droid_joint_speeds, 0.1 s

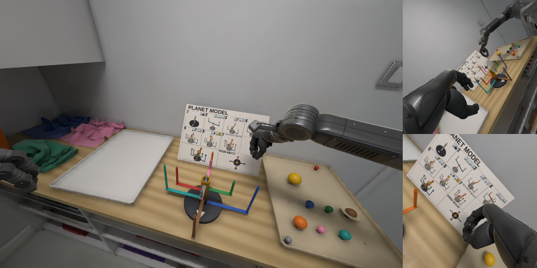R joints 5 104 15 121 75 -70 60, 453 -410 943, 1 -1 -100, 94 -35 1, 12, tips 15 31 124, 24 58 125, 5 59 125, -10 43 56, -22 41 51. L joints 75 65 -21 124 117 -72 -6, 375 168 1079, 16 -39 -91, -33 84 -42, 42, tips 15 -18 124, 24 -75 125, 6 -75 125, -10 -40 66, -22 -39 59. Torso joints 173. Base. Head -23 23. Camera 170 -37 1275, 77 -36 -53, -38 -92 7

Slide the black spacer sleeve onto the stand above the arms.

[-0.32, 0.50, 0.40, 0.25, 0.40, 0.36, -0.02, 1.00, 0.000, 0.000, 0.000, 0.000, 0.000, 0.000, 0.000, 0.000, 0.000, 0.000, 0.000, 0.000, 0.000, 0.000, 0.000, 0.00, 0.00, 0.00, 0.00, 0.00, 0.00, 0.00, 0.56, 0.000, 0.000, 0.000, 0.000, 0.000, 0.000, 0.000, 0.000, 0.000, 0.000, 0.000, 0.000, 0.000, 0.000, 0.000, 0.000, 0.000, 0.000, 0.00, 0.00, 0.00]
